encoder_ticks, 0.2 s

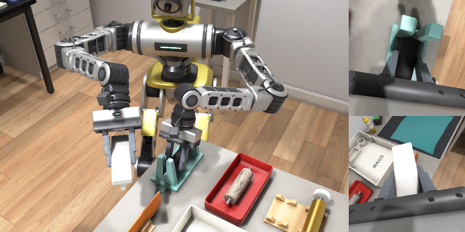R joints 105 14 -87 62 -109 60 38, 683 -27 1002, 73 22 -64, 29 -96 0, 43. L joints 81 27 -70 94 -110 91 39, 524 74 841, 31 -13 -94, -38 -92 0, 35. Torso joints 241. Base. Camera 1227 188 1599, -77 -12 -63, -15 99 -2
3241,2205,1056,2753,813,2736,2478,43,2969,2357,1254,3113,797,3088,2497,35,241,0,0,2048

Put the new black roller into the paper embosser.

3242,2205,1056,2754,813,2736,2478,32,2967,2359,1252,3120,790,3084,2501,56,241,0,0,2048
